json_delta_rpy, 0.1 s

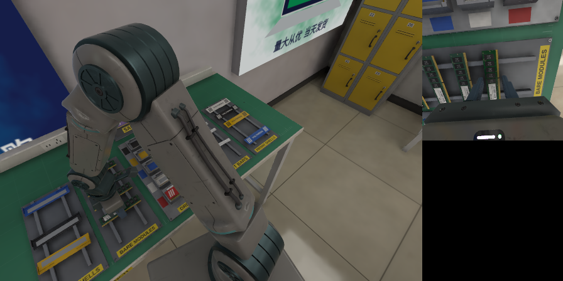R 369 260 22, 0 0 -100, -97 -24 0, 41. Base. Camera -7 116 675, 59 -29 -76, -44 -90 0

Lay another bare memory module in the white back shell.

{"arm": {"grip": 0.19}}
